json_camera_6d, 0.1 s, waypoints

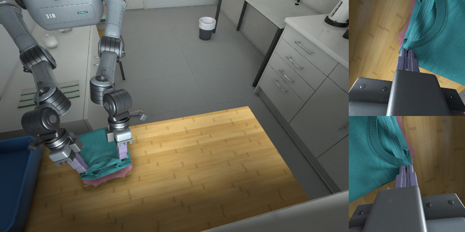R -316 176 642, 25 78 58, 19 54 -82, 2. L -187 138 677, -7 87 49, -51 -45 73, 2. Base. Camera 1600, 3 -63 -77
{"right": {"position": [-0.316, 0.176, 0.642], "rotation": [0.950, -0.312, 0.009, 0.187, 0.544, -0.818], "gripper": 0.002}, "left": {"position": [-0.187, 0.138, 0.677], "rotation": [-0.857, 0.203, -0.474, -0.512, -0.451, 0.731], "gripper": 0.002}, "base": [0.000, 0.000, 0.000]}

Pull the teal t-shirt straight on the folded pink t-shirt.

{"right": {"position": [-0.315, 0.178, 0.640], "rotation": [0.950, -0.313, 0.011, 0.186, 0.537, -0.823], "gripper": 0.004}, "left": {"position": [-0.186, 0.140, 0.676], "rotation": [-0.857, 0.200, -0.475, -0.511, -0.444, 0.736], "gripper": 0.001}, "base": [0.000, 0.000, 0.000]}
